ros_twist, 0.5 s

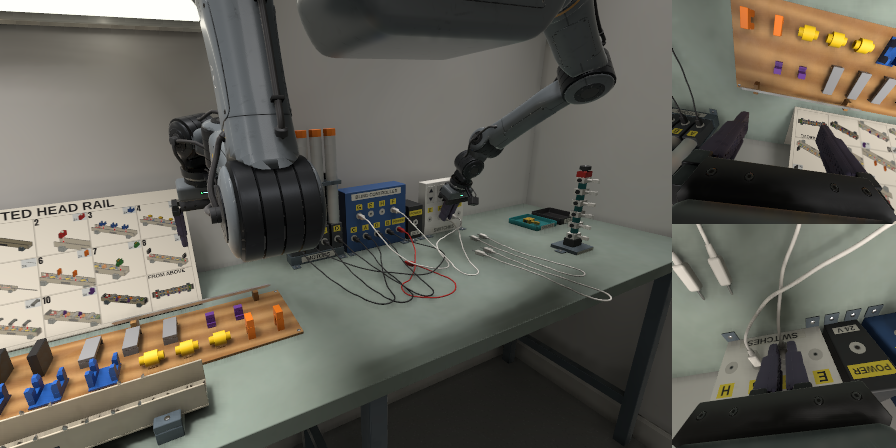R 463 -482 73, 43 0 -90, 0 100 0, 12. L 313 290 203, 25 0 -97, 0 100 0, 94. Base. Camera -411 325 428, 87 -39 -31, -42 -91 -5

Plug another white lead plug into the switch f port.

right_twist: {linear: {x: 0.031, y: -0.002, z: 0.003}, angular: {x: -0.01, y: -0.03, z: 0.00}}
right_gripper: {position: 0.000}
left_twist: {linear: {x: 0.000, y: 0.000, z: 0.000}, angular: {x: 0.00, y: 0.00, z: 0.00}}
left_gripper: {position: 0.094}
cmd_vel: {linear: {x: 0.000, y: 0.000}, angular: {z: -0.002}}
